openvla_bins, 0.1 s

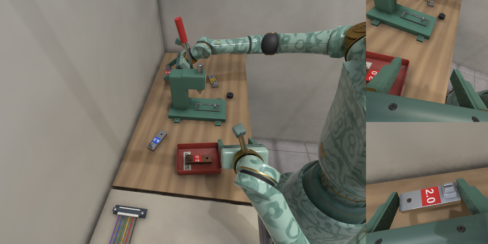R -74 -243 1000, -79 37 49, 6 -74 67, 92. L 157 62 621, 4 -26 96, 100 -5 -5, 80. Base. Camera 645, -7 -67 -74

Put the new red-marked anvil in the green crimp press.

134 131 124 127 120 118 189 128 128 128 128 128 128 185 128 128 128
